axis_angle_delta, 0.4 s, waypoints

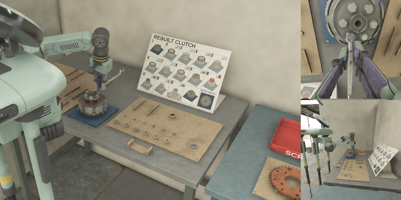R 600 88 120, 9 15 -98, -18 98 13, 10. Base. Camera -301 -855 856, 68 50 -53, 61 -79 3

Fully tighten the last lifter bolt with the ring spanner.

position: -0.2 -1.4 0.1; rotation: 0.00 0.00 -1.00 27.5; gripper: 0.0
base: 0.0 0.0 0.0
